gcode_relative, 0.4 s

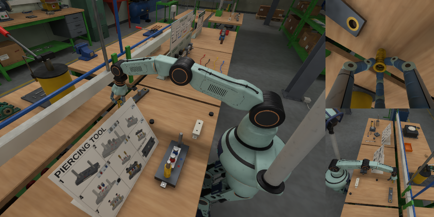R 737 -25 72, 18 -1 -98, -5 100 -2, 24, tips 0 -19 146, 18 10 146, -17 11 146. Base. Camera 219 599 704, 25 -71 -66, -93 -37 4

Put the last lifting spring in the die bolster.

G91 G1 X-20.7 Y7.4 Z30.3 A0.0 B0.0 C-0.5 S9.3
